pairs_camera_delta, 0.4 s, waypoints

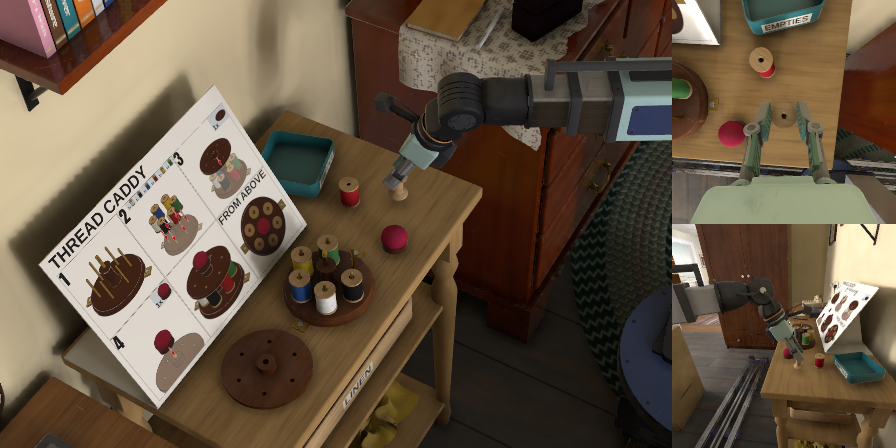R 104 -88 1883, -38 43 82, 44 -69 57, 32. Camera 2207, -7 -65 -75

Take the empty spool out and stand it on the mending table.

position x=+7 y=+6 z=+24 rotation rx=+0.2 ry=+0.2 rz=+0.0 grip=-32
